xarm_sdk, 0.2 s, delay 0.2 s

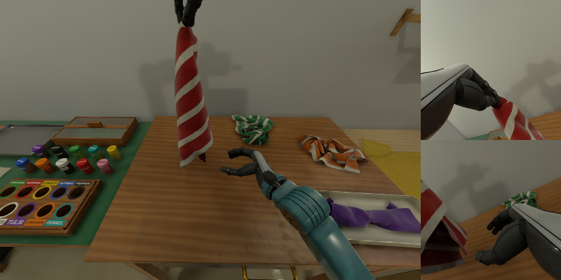R 485 -57 941, 38 84 -38, 91 -41 0, 49, tips 15 15 124, 21 79 126, 4 79 125. L 546 44 1282, 53 21 -82, -77 -30 -57, 0, tips 12 -47 123, 21 -43 123, 5 -53 126. Base. Head 0 42. Camera 176 0 1308, 74 0 -67, 0 -100 0
right.set_servo_cartesian([485.5, -56.6, 940.7, -179.3, -67.8, 65.1])
right.set_gripper_position(438)
right.move_thumb(15.1, 14.7, 124.3)
right.move_index(20.9, 79.2, 125.6)
right.move_middle(3.9, 79.0, 125.4)
left.set_servo_cartesian([545.7, 43.5, 1281.9, -145.3, 0.0, -68.7])
left.set_gripper_position(0)
left.move_thumb(12.0, -47.1, 122.9)
left.move_index(21.1, -43.1, 123.0)
left.move_middle(4.8, -52.8, 126.3)
base.move(0.0, 0.0, 0.0)
head.move(0.1, 42.1)

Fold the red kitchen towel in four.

right.set_servo_cartesian([485.5, -56.7, 940.6, -179.3, -67.8, 65.1])
right.move_thumb(15.3, 14.4, 124.4)
right.move_index(20.9, 79.4, 125.6)
right.move_middle(3.9, 78.3, 125.4)
left.set_servo_cartesian([545.6, 43.5, 1282.1, -145.3, 0.0, -68.7])
left.move_thumb(19.0, -73.1, 109.5)
left.move_index(17.9, -27.1, 114.5)
left.move_middle(5.3, -41.1, 120.2)
